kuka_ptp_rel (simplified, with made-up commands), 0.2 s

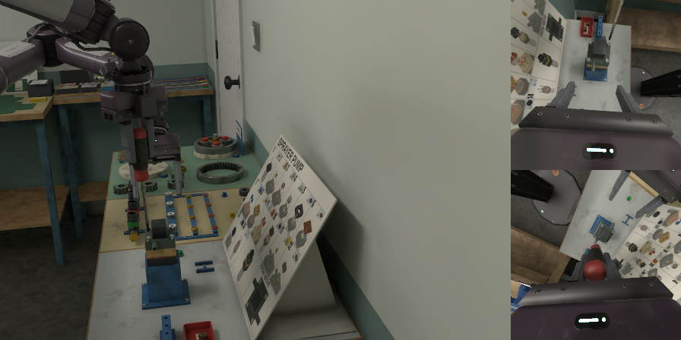R joints 151 -1 -128 96 -43 56 -117, 439 38 316, 0 1 -100, 79 62 1, 29. L joints 119 66 -121 115 -50 28 61, 455 167 188, 4 -57 -82, -100 -7 0, 78. Torso joints 730. Base. Camera 548 -1034 646, 9 94 -33, 99 -11 -3

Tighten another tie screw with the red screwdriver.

R: PTP_REL {A1 1.22, A2 -1.25, A3 -2.54, A4 0.74, A5 5.30, A6 0.56, A7 -18.54}
R: GRIP(0.1)
L: PTP_REL {A1 0.05, A2 0.07, A3 0.00, A4 0.03, A5 -0.04, A6 0.02, A7 -0.03}
